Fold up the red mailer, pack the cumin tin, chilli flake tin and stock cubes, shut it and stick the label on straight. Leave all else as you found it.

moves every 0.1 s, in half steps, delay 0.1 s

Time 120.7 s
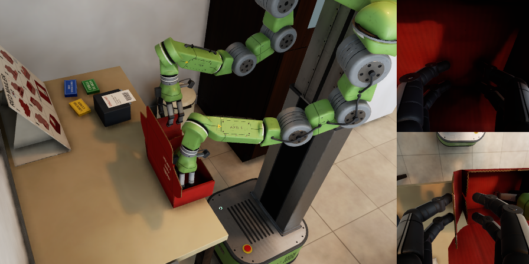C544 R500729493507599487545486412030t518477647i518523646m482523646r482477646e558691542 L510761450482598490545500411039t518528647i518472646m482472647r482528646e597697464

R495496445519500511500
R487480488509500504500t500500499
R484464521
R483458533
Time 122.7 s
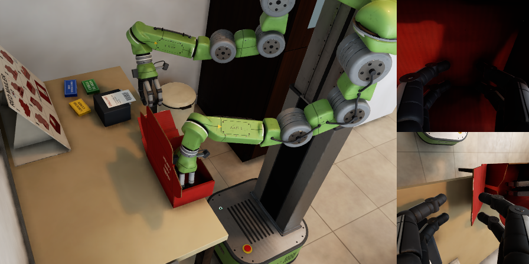C544 R481739526525584453539446425050t518467646i518533646m482533646r482467647e543686554 L510761450482598491545500411039t518528647i518472646m482472647r482528646e598698464

R514582502494500496500 Li500489502
R519536479
R521486461
R518458451 Li500489503
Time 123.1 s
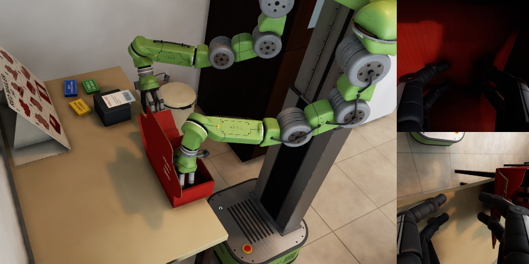C544 R484751525527581449538442428050t518467646i518533646m482533646r482467647e543694555 L510761450482598490545499411039t518527647i518472646m482472647r482528646e598698464

R516456447503500501500 Lt500501500
R511460445503500501500
R505464444504500503500
R504468440505500502500 L504518500
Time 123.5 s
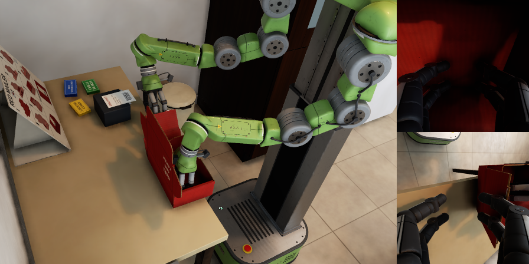C544 R487742514526583450538444426050t518467646i518533646m482533646r482467647e547692551 L510761450482598490545500411040t518527646i518472646m482472647r482528646e597698464

R505474439505500502500 Lt501501500i500490504
R508482436506500504500
R510492435506500504500
R517510440504500503500 Li500489504
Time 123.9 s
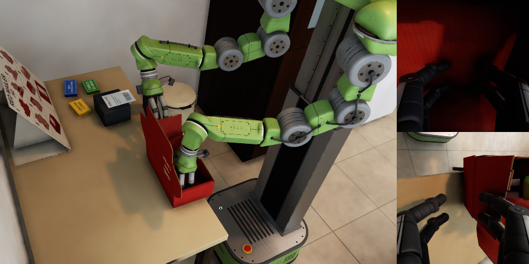C544 R488737501523586455539449424050t518467646i518533646m482533646r482467647e548690547 L510761450482598490545500411040t519528646i518472646m482472647r482528646e597698464

R522528449m500501500 Lt499500500
R520544459
R517552467
R512546479m500502501 Li500488503
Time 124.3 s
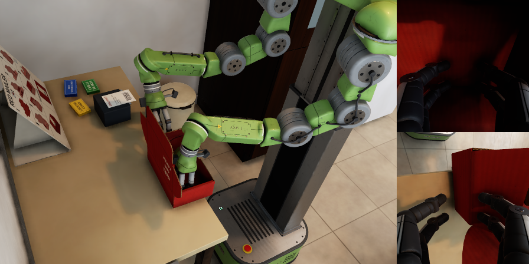C544 R492743491523587455540450423049t518467646i518532646m482531646r482467647e550693544 L510761450482598491545500411040t518528646i518473647m482472647r482528646e597698464

R510540488i500501501
R507534492
R505530493
R503522496
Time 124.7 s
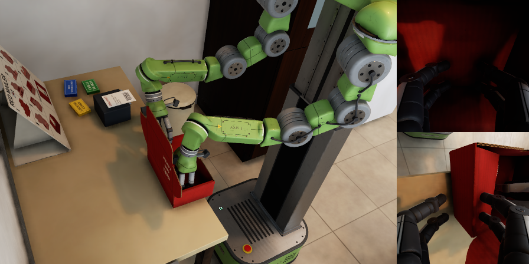C544 R493750488523586455540449424052t518467646i518535646m482535647r482467647e551696543 L510761450482598491545500411040t518528646i518472647m482472647r482528646e597698464

R504514498504500500500
R509496487513500504500i500496500m500497500
R516482474523500511500m500496500
R516484470530500516500i500495500m500496500
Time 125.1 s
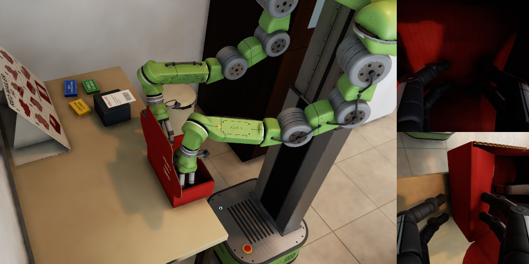C544 R494750486521589460541454421052t518467646i518535647m482535647r482467647e551696542 L510761450482598491545500411040t518528646i518472647m482472647r482528646e597698464

R513494473536500518500m500497500 Li500488503
R510506479538500519500m500498500
R506514486537500520500m500499500
R502512495522500513500m500501500
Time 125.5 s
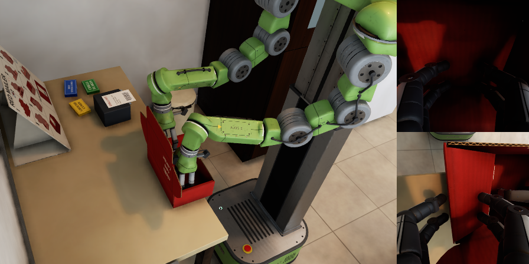C544 R497750481508598484545482413048t518467646i518531647m482532647r482467647e554694537 L510761450482598491545500411041t518528646i518472647m482472647r482528646e597698464

R499506498i500500501
hold
Ri500501500
R504504503501500502500t500502501i500499500m500497500r500503500
